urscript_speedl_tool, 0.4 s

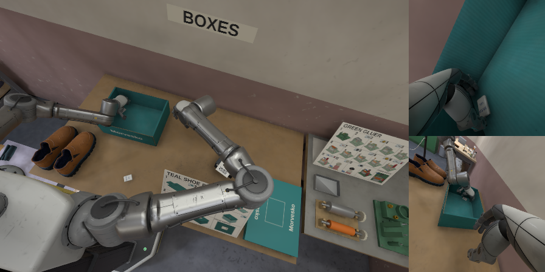R -39 791 484, 0 100 0, -72 0 69, 46, tips 13 19 134, 25 82 136, 6 82 136, -12 82 131. L -439 1042 706, -34 93 16, -39 1 -92, 64, tips 12 -12 134, 24 -96 135, 6 -88 136, -11 -88 131. Base. Camera 1062, 8 89 45, 100 -9 0

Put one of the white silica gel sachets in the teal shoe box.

speedl(in_tool([-0.001, 0.000, 0.000, 0.00, 0.00, 0.00]), a=5) # right
rq_move(142) # right
set_thumb([0.000, 0.000, 0.000]) # right
set_index([0.000, 0.000, 0.000]) # right
set_middle([0.000, 0.000, 0.000]) # right
set_ring([0.000, 0.000, 0.000]) # right
speedl(in_tool([-0.014, -0.002, -0.107, 0.00, 0.00, 0.00]), a=5) # left
rq_move(111) # left
set_thumb([0.000, 0.000, 0.000]) # left
set_index([-0.001, 0.012, -0.001]) # left
set_middle([0.000, 0.000, 0.000]) # left
set_ring([0.000, 0.000, 0.000]) # left
set_base([0.001, 0.001, -0.001])
